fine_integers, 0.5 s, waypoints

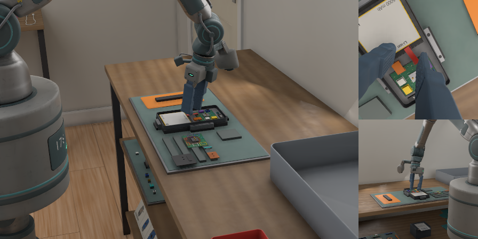R 499 295 55, -18 14 -97, 49 87 3, 37. Base. Camera 574 -1356 706, -7 92 -39, 100 6 -4
49914,29503,5516,-7364,-28312,-1291,3690,0,0,0

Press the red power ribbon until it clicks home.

49274,28883,5539,2229,-30756,-63,3690,2,14,1
